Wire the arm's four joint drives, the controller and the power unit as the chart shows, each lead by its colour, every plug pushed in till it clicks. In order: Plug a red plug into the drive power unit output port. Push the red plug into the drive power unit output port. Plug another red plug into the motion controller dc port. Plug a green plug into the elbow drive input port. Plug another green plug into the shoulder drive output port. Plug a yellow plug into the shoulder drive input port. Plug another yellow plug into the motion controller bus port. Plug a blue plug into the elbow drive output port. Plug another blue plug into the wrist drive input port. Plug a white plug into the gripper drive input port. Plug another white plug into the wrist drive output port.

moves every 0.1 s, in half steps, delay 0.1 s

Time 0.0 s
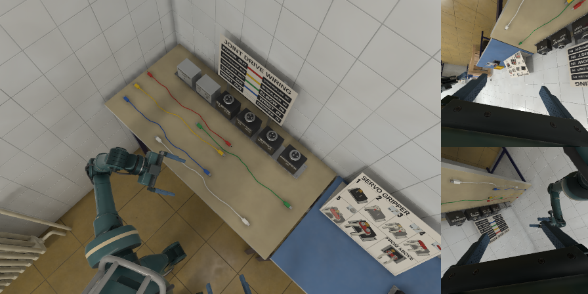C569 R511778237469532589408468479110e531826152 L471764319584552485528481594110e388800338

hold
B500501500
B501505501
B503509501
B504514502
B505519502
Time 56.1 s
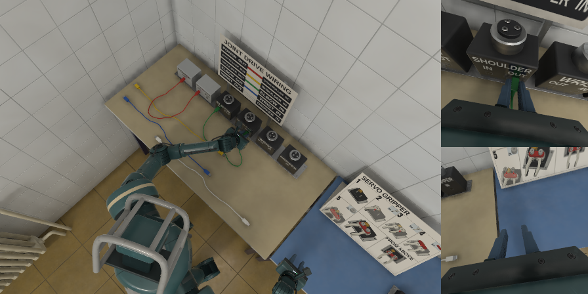C569 R589835254548572551573500431030e528837174 L543853401550569552573499431015e442833364

hold
hold
L504502505
L499502498
hold
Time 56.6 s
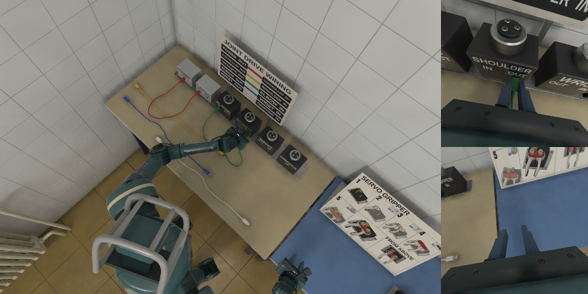C569 R589835254548572551573500431030e528837174 L543853401550569552573499431015e442833364

L499500498
L499500498
hold
L499500498500500500515
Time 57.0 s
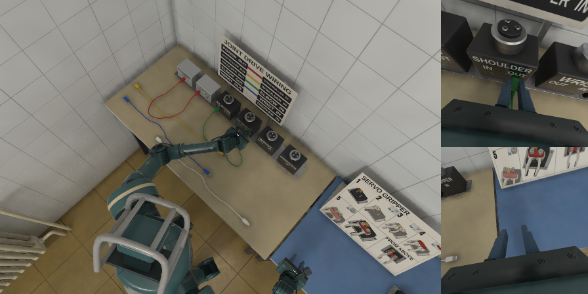C569 R589836254548572551573500431030e528837174 L543853401551568553573499431015e442833364

hold
hold
hold
L497496499
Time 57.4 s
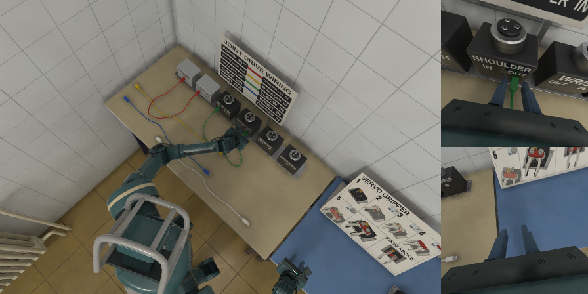C569 R589836254548572551573500431030e528837174 L543853400551568553573499431030e442833364

L487474487
L474450473500502500500e478488516
L456450458500516500500
L443468452498532501500
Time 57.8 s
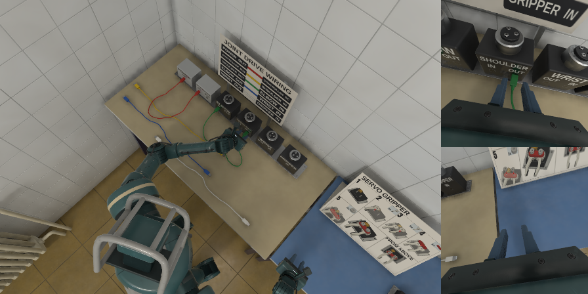C569 R589836254548572551573500431030e528837174 L539847396552568552572499430030e439832366

L445490464499548503500
L457504479499558503500
L464512487499562503500
L464512489499564503500
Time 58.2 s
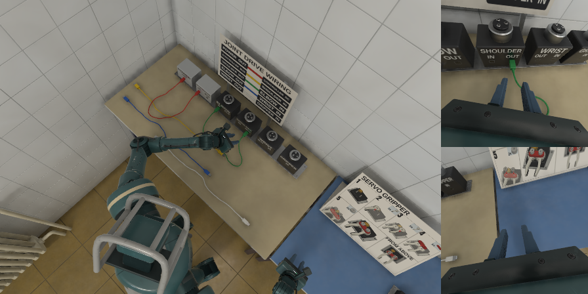C569 R589836254548572551573500431030e528837174 L529845389565569531543499410030e422827371

L463512492499564504500
L461512492499564504500
L461512492499564503500
L461512492499564503500
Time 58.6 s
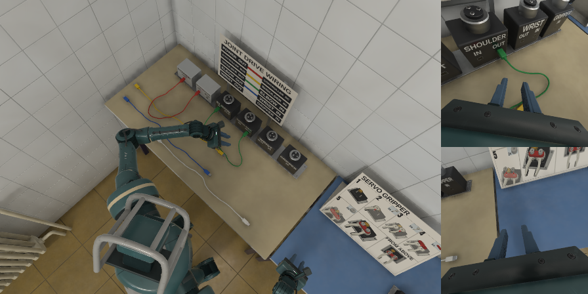C569 R589836254548572551573500431030e528837174 L521848387571571499498500400030e409816375

L461512490499564503500
L460510488501564502500
L461510490501560502500
L463508492501556502500
